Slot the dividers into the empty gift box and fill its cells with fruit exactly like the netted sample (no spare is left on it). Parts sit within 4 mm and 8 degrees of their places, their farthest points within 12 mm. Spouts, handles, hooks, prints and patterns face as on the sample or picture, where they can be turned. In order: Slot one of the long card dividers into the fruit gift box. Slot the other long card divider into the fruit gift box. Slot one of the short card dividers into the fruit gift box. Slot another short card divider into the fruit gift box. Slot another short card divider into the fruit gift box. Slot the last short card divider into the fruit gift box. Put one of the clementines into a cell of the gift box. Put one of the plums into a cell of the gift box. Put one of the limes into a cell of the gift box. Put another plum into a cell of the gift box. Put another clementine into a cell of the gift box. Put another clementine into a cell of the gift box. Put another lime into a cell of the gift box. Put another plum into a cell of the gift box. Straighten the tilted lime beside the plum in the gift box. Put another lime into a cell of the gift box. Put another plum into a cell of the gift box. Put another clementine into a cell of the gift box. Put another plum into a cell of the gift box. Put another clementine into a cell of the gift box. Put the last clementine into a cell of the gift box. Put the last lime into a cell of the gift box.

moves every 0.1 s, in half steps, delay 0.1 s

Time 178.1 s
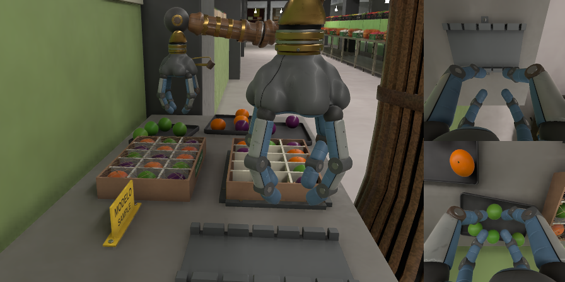C516 R471564580500600500423500436048t500467679i534500679m500534679r466500678e575499594 L527551378500600500577500564055t500537679i537500679m500463678r463500679e619430378

R502502502
R502510502500502500500
R502522502500504500500
R502540500500506500500
R502552500500510500500
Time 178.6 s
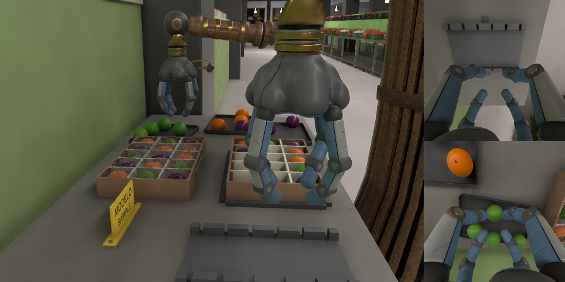C516 R471568580500600500422500438048t500467679i534500679m500534679r466500678e574499594 L527551379500600500577500564055t500537679i537500679m500463678r463500679e619430378

R502548500500510502500
R502536502500508502500t500502500i497500500m500497500r502500500
R504522503t500504500i495500500m500495500r507500500
R502510502500502500500t500504500r509500500
R502504502t500504500i495500500m500495500r504500500
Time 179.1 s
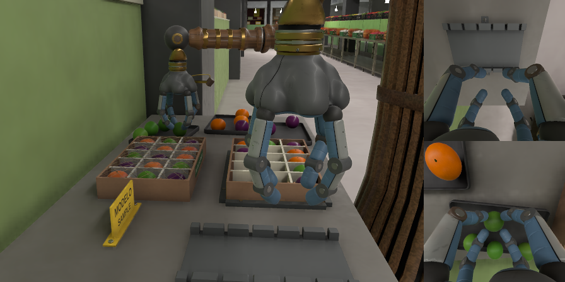C516 R471578579500600500418500443042t500469679i531500679m500531679r470500679e574499594 L527551379500600500577500564055t500537679i537500679m500463678r463500679e619430378

Rt500504500i495500500m500495500r499500500
Rt500504500i495500500m500495500r498500500
Rt500501500i497500499m500498499r503500499
Rt500504497i493500496m500494496r508500497
Rt500507496i489500494m501489494r513500495
Rt500505497i492500496m501492496r508500497
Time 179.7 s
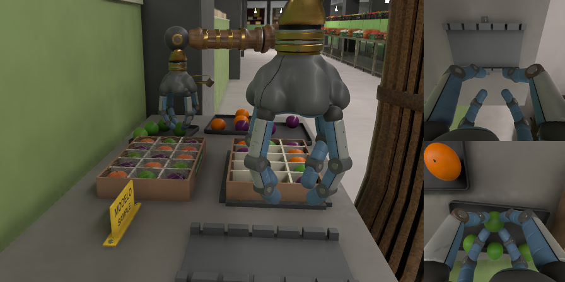C516 R471579579500600500418501443035t500473678i527500679m500527678r473500678e574499594 L527551379500600500577500564055t500537679i537500679m500463678r463500679e619430378

R502496502t500504498m501493497
R502490502
R502482502r506500497
R502468502
R502458502
R502470502t500505498i492500496m501492497r507500497
